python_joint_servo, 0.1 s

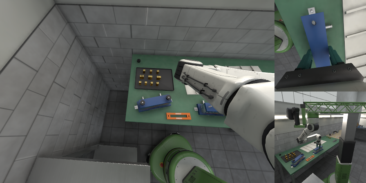R joints 30 50 101 112 -44 -96 -12, 281 -352 928, 6 -6 -100, 75 -65 9, 54. Torso joints 592. Base. Head -37 66. Camera 490 159 1490, 33 -25 -91, -60 -80 0
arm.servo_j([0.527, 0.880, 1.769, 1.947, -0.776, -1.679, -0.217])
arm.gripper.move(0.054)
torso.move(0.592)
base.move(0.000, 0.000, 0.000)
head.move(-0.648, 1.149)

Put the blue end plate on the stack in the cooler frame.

arm.servo_j([0.527, 0.879, 1.769, 1.948, -0.775, -1.680, -0.218])
arm.gripper.move(0.066)
